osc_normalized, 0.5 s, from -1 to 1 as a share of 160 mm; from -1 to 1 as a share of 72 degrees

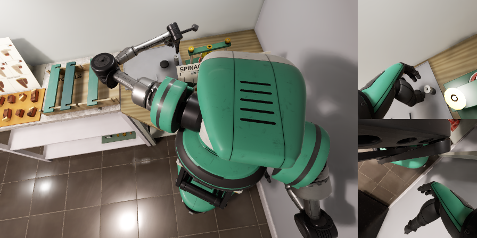R 36 -255 785, -67 -58 -46, 40 23 -89, 96, tips 15 -12 123, 21 106 124, 4 106 125, -13 107 122, -28 104 102. L 444 418 1002, 1 -2 -100, -71 -70 1, 38, tips 15 -21 124, 24 -74 125, 6 -73 126, -10 -40 66, -21 -39 59. Base. Camera -212 14 1778, 33 24 -91, 43 -90 -8

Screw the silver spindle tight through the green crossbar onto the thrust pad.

[0.000, 0.000, 0.000, 0.000, 0.000, 0.000, -1.00, 0.000, 0.000, 0.000, 0.000, 0.000, 0.000, 0.000, 0.000, 0.000, 0.000, 0.000, 0.000, 0.000, 0.000, 0.000, -0.001, 0.028, -0.209, -0.003, 0.000, 0.138, 0.21, 0.000, 0.000, 0.000, 0.000, 0.000, 0.000, 0.000, 0.000, 0.000, 0.000, 0.000, 0.000, 0.000, 0.000, 0.000, 0.000, 0.000, 0.000]
